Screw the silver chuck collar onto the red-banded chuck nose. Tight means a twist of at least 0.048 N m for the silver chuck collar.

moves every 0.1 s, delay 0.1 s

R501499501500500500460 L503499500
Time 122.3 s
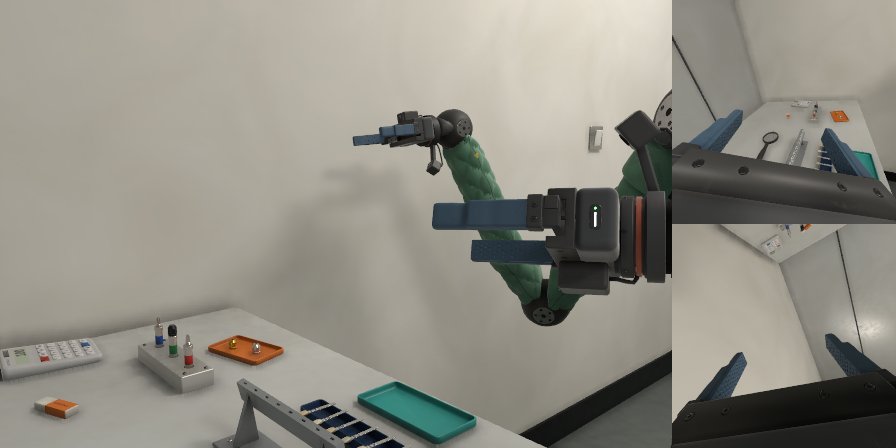C509 R515503563410507457542484410110e630604605 L526522380412507546545540580110e678509282

R498502497502498499460
R493505489506496496460
R487510480510493494460
R482514472512491493460
R480517468513491492467
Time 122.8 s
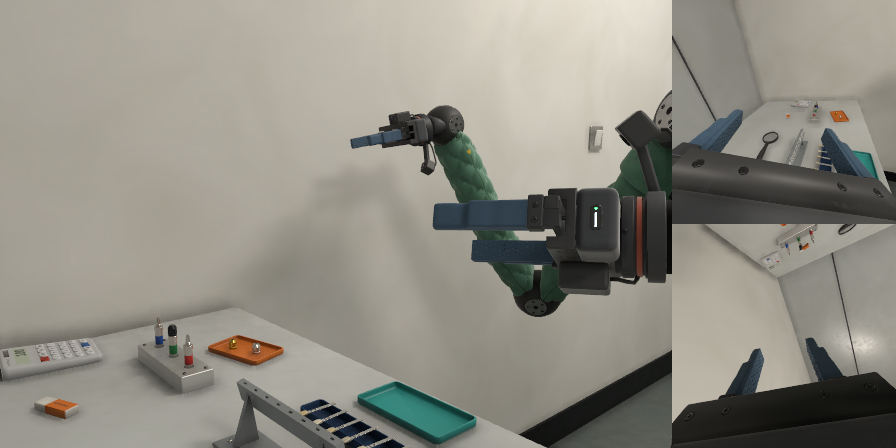C509 R509507554416520450549492413039e624597611 L526522380412507546545540580110e678509282

R480517467514491492500
R480518468513490492500e468477504
R480519469513490492500e467479499
R480520469513490492500e467479497
R480520470513490492500e466479494
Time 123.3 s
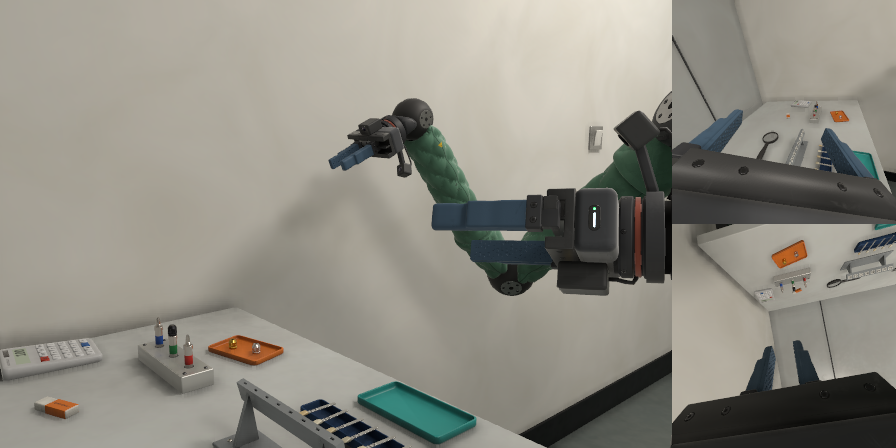C509 R499517537428543445562504422027e611587614 L526522380412507546545540580110e678509282

R481521470514490492500e465480490 L503498500
R481521470514491492500
R481522472513491492500
R482523472513490492500
R483523473513490493500
